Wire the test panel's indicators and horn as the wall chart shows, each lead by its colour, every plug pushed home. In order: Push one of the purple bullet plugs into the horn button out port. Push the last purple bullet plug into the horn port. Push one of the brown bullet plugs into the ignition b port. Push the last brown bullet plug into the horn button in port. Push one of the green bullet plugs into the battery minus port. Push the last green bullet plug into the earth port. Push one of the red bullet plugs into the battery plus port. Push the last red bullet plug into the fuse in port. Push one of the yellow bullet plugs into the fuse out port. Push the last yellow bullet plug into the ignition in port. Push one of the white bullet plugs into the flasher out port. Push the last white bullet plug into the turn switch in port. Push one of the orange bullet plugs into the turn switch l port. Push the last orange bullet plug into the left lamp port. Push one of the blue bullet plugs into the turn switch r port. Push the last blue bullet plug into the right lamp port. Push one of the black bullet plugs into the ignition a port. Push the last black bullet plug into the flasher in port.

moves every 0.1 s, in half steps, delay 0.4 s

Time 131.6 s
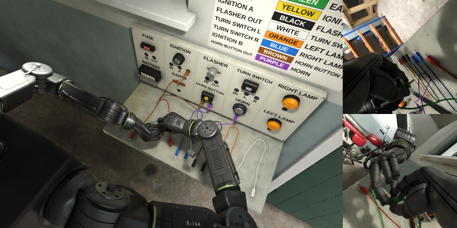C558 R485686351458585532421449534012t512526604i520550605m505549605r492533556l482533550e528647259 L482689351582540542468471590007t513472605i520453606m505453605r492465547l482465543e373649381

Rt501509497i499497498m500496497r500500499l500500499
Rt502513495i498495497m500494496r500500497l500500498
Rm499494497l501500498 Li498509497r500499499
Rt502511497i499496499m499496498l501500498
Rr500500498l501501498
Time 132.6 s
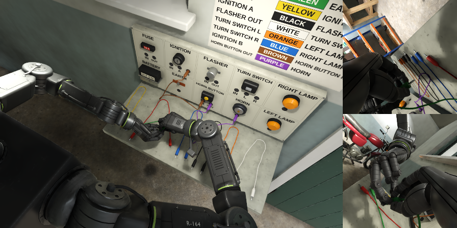C558 R485686351458585532421449534005t512528605i520546605m505545605r492533553l482533548e528647259 L482689351582540542468471590007t512472605i520454606m505453605r492464547l482465543e373649381

Rr500501498
Rl500501498 Lt501492498i499504499m500503499
Lt500499500i500501500m500501500
Lt500501500i500499500m500499500
Rr499501499 Lt500501500i500498500m500498500
Lt500501500i500497500m500497500
Lt500502500i500497500m500497500
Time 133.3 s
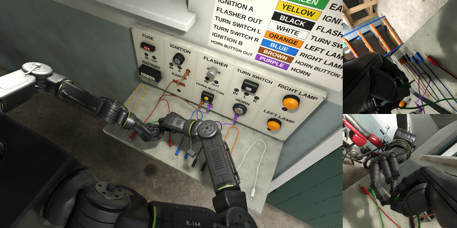C558 R485686351458585532421449534005t512528605i520545605m505545605r492534548l482534544e528647259 L482689351582540542468471590007t512473605i520454606m505453605r492464547l482465543e373649381

Lt500506499i500491499m500491500r500501503l500501502
Lt500504499i500493499m500491500
Lt500501499m500494499r500502506l501502505
Lm500499500r500501504l500500503
Lm500501500l500500503
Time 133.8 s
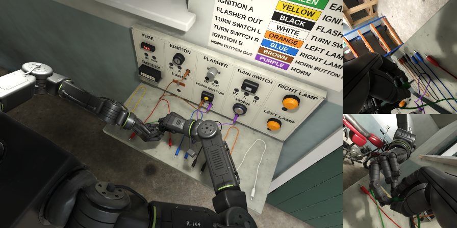C558 R485686351458585532421449534004t512529605i520545605m505545605r491535547l482535543e528647259 L482689351582539542468471590012t512475606i520451606m505450605r492464547l482465543e373649381

Lr500500502l500500501
L494498497m500501500l500500501
L487494493r500500502l500500501
L479490490r500500502
L473486486l501501502
